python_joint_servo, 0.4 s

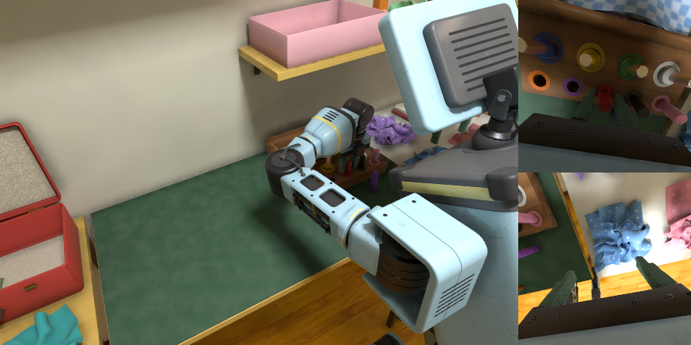R joints 148 63 -96 128 -72 96 -114, 396 -271 168, 1 0 -100, -1 -100 0, 107. L joints 118 13 -82 91 82 -95 77, 520 7 69, 7 -1 -100, 0 -100 1, 34. Torso joints 321. Base. Camera -148 611 762, 72 -31 -63, -44 -89 -7
right.servo_j([2.577, 1.103, -1.678, 2.235, -1.254, 1.668, -1.995])
right.gripper.move(0.107)
left.servo_j([2.064, 0.234, -1.434, 1.589, 1.428, -1.667, 1.337])
left.gripper.move(0.034)
torso.move(0.321)
base.move(0.000, 0.000, 0.000)

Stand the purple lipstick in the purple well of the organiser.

left.servo_j([2.102, 0.229, -1.398, 1.590, 1.465, -1.711, 1.341])
